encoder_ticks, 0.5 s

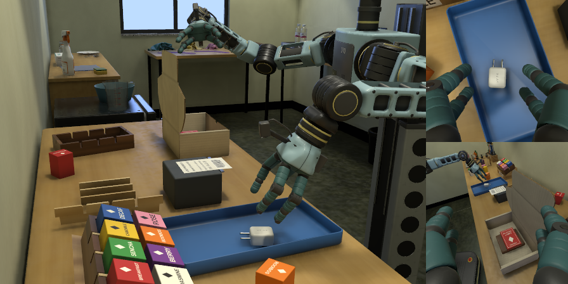R joints 68 38 -32 72 -57 89 -137, 545 -139 1111, -3 95 -31, 99 -2 -14, 112, tips 19 -66 131, 19 66 131, -19 66 131, -19 -66 131. L joints 104 111 -101 101 -90 64 -99, 406 587 890, 50 2 -87, 3 -100 0, 66, tips 19 41 131, 19 -41 131, -19 -42 132, -19 41 131. Torso joints 601. Base. Camera 518 1327 1234, -1 -95 -30, -100 1 1
2826,2484,1680,2872,1402,3064,492,112,19,-66,131,19,66,131,-19,66,131,-19,-66,131,3230,3314,904,3196,1024,2772,920,66,19,41,131,19,-41,131,-19,-42,132,-19,41,131,601,0,0,2048

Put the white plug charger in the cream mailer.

2826,2484,1680,2872,1401,3064,492,86,19,-49,131,19,50,131,-19,50,131,-19,-50,131,3200,3262,827,3143,1047,2666,889,31,19,23,131,19,-23,131,-19,-24,131,-19,23,131,601,0,0,2048
